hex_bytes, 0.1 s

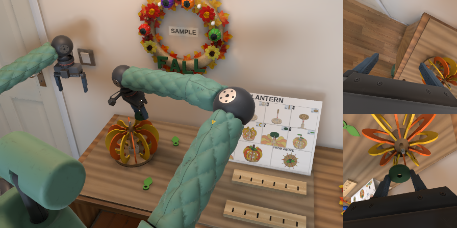R -166 804 1174, 21 96 18, -67 0 75, 53. L -481 758 1327, 0 100 0, 99 0 -17, 110. Camera 1022, -3 57 82, 100 5 0

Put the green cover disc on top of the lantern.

8938447C68008008009C5800800800800800800000
